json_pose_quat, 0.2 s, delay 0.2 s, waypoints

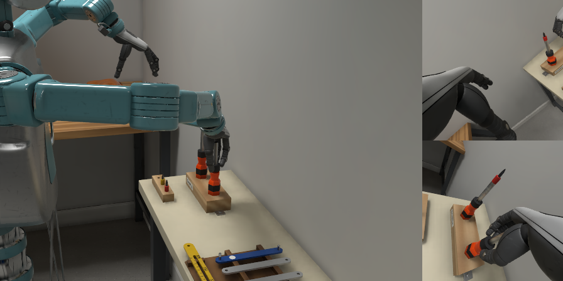R 558 -104 123, 0 -1 -100, 71 70 -1, 30, tips 15 24 124, 24 69 125, 6 70 125. L 420 246 292, 0 0 -100, -100 0 0, 96, tips 15 12 123, 21 -106 124, 4 -106 125. Base. Camera 91 -1351 705, 32 88 -36, 94 -33 3
{"right": {"position": [0.558, -0.104, 0.123], "rotation": [0.001, 0.386, 0.922, -0.005], "gripper": 0.030, "thumb": [0.015, 0.024, 0.124], "index": [0.024, 0.069, 0.125], "middle": [0.006, 0.070, 0.125]}, "left": {"position": [0.420, 0.246, 0.292], "rotation": [0.000, 0.707, -0.707, 0.000], "gripper": 0.096, "thumb": [0.015, 0.012, 0.123], "index": [0.021, -0.106, 0.124], "middle": [0.004, -0.106, 0.125]}, "base": [0.000, 0.000, 0.000]}

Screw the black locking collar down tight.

{"right": {"position": [0.560, -0.104, 0.122], "rotation": [0.002, 0.089, 0.996, -0.004], "gripper": 0.029, "middle": [0.006, 0.069, 0.125]}, "left": {"position": [0.421, 0.246, 0.291]}, "base": [0.000, -0.001, 0.000]}
